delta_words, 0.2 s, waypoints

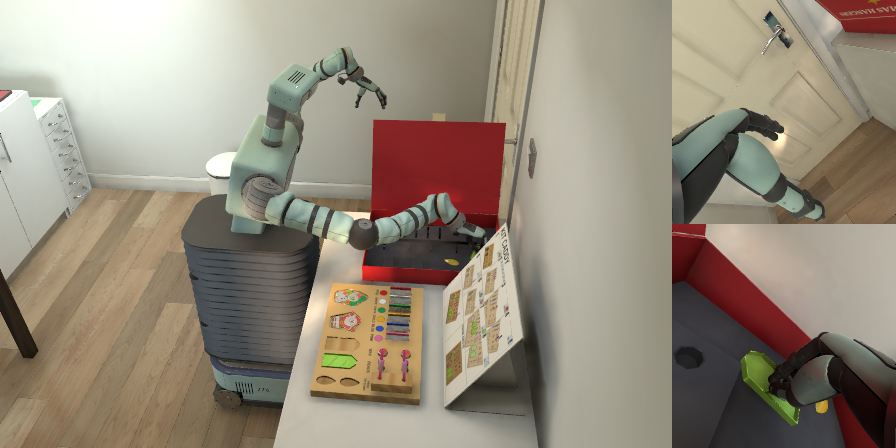R 400 1248 1535, 20 98 -7, 91 -21 -36, 0, tips 12 35 103, 18 42 105, 3 41 105. L 86 1019 2127, 0 100 0, -99 0 14, 81, tips 13 11 103, 18 -89 104, 4 -89 105. Base. Camera 1266, -2 59 81, 100 4 0

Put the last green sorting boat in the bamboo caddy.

R up 9 away 1 tipaway 0t500502500i500497499m500500500 L right 0t500500500i499499500m500500500 B500500500
